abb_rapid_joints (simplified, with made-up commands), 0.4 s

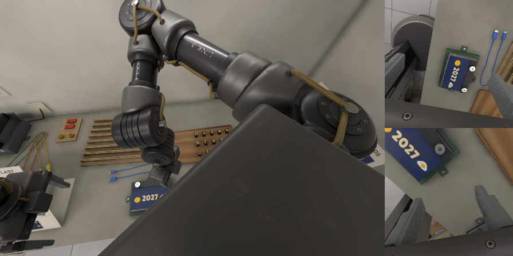R joints 97 3 -117 143 -68 -17 19, 283 -115 191, 0 0 -100, 45 -90 0, 66. L joints 123 18 -117 140 -57 9 81, 356 148 318, 0 0 -100, 81 -59 0, 110. Torso joints 901. Base. Head -44 56. Camera 101 -49 735, 40 -39 -83, -69 -72 0
T_ROB_R: MoveAbsJ [96.7,3.0,-117.3,143.3,-67.9,-16.9,18.9], v10, fine, tool0;
T_ROB_R: g_MoveTo 66.3;
T_ROB_L: MoveAbsJ [122.7,17.8,-116.6,139.6,-57.0,9.0,80.9], v10, fine, tool0;
T_ROB_L: g_MoveTo 110.0;
Set_torso [901.4];
Set_base [0.0,0.0,0.0];
Set_head [-44.0,56.0];

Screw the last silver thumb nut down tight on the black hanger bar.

Stop;
